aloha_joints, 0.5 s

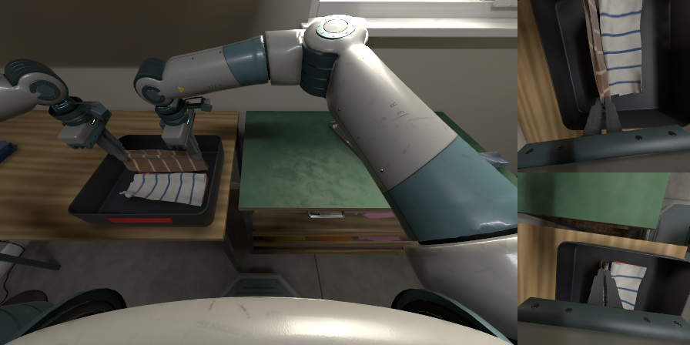R joints 103 -11 -99 84 -85 81 4, 534 212 128, 15 0 -99, -99 0 -15, 4. L joints 99 75 -94 115 88 -86 -50, 532 459 128, 15 0 -99, -99 0 -15, 8. Torso joints 635. Base. Head 0 52. Camera 131 4 553, 61 0 -79, 0 -100 0
[1.723, 1.311, -1.649, 2.006, 1.533, -1.502, -0.874, 0.06, 1.790, -0.196, -1.727, 1.460, -1.487, 1.411, 0.076, 0.03, 0.635, 0.000, 0.000, 0.000, 0.001, 0.908]

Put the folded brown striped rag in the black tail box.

[1.685, 1.439, -1.669, 2.183, 1.433, -1.410, -0.814, 0.05, 1.808, -0.220, -1.778, 1.633, -1.574, 1.363, 0.283, 0.04, 0.635, 0.000, 0.000, 0.000, 0.004, 0.907]
